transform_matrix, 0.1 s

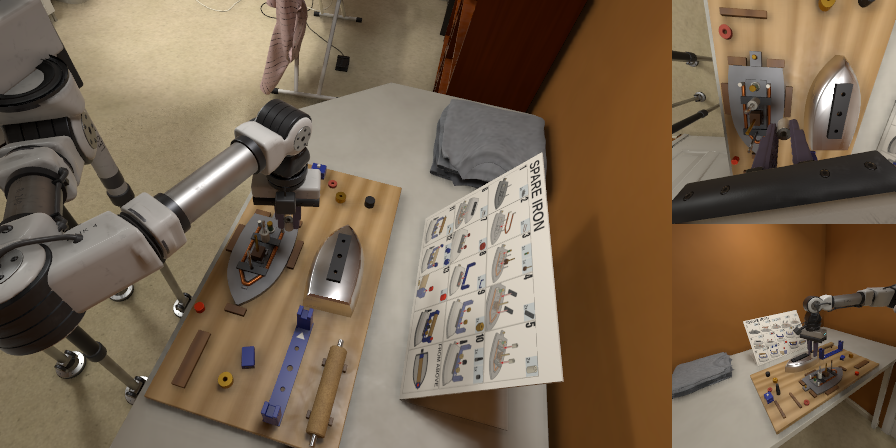R 623 52 143, 1 1 -100, 96 28 1, 17. Base. Camera 786 -374 752, -10 59 -80, 96 27 7
matrix: -0.277 0.961 0.009 0.623 0.961 0.277 0.006 0.052 0.003 0.011 -1.000 0.143; gripper: 0.017
base: 0.000 0.000 0.000

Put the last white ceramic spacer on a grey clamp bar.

matrix: -0.106 0.994 0.004 0.587 0.994 0.106 -0.002 0.011 -0.003 0.004 -1.000 0.148; gripper: 0.009
